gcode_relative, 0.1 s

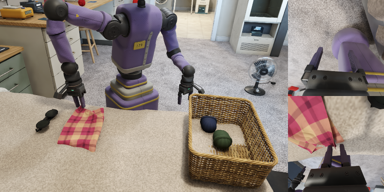R 139 -356 608, 12 8 -99, -81 -57 -14, 19. L 251 194 503, 0 0 -100, 0 -100 0, 68. Camera 978 -605 1148, -70 50 -51, 57 82 2

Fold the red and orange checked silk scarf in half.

G4 P0
